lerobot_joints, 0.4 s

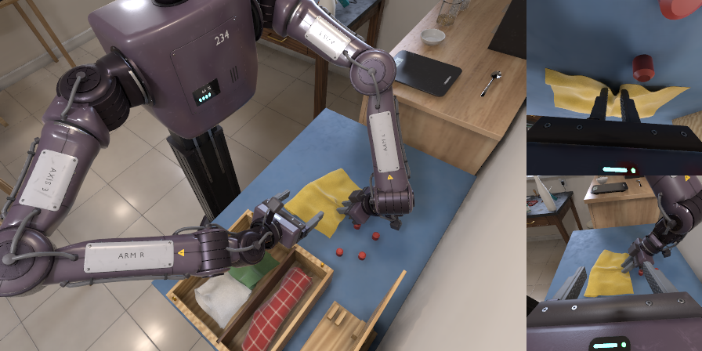R joints 76 56 -110 113 -14 25 51, 379 -1 225, -9 90 -42, 100 10 0, 91. L joints 74 9 -135 49 -69 45 -45, 396 172 17, -61 -6 -79, 10 -100 0, 19. Torso joints 821. Base. Camera 651 -292 901, -48 34 -80, 69 72 -10
{"right_j1.pos": 75.7, "right_j2.pos": 56.0, "right_j3.pos": -110.3, "right_j4.pos": 113.4, "right_j5.pos": -14.0, "right_j6.pos": 25.2, "right_j7.pos": 51.0, "right_grip.pos": 82, "left_j1.pos": 74.0, "left_j2.pos": 9.0, "left_j3.pos": -134.7, "left_j4.pos": 49.1, "left_j5.pos": -69.4, "left_j6.pos": 45.2, "left_j7.pos": -45.4, "left_grip.pos": 18, "t1.pos": 820.7, "forward.pos": 0.0, "left.pos": 0.0, "turn_left.pos": 0.0}

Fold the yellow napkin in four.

{"right_j1.pos": 75.8, "right_j2.pos": 56.0, "right_j3.pos": -110.2, "right_j4.pos": 113.4, "right_j5.pos": -14.1, "right_j6.pos": 25.2, "right_j7.pos": 51.1, "right_grip.pos": 82, "left_j1.pos": 73.5, "left_j2.pos": 8.8, "left_j3.pos": -134.7, "left_j4.pos": 48.6, "left_j5.pos": -69.2, "left_j6.pos": 45.0, "left_j7.pos": -45.1, "left_grip.pos": 4, "t1.pos": 820.3, "forward.pos": 0.1, "left.pos": 0.1, "turn_left.pos": 0.0}
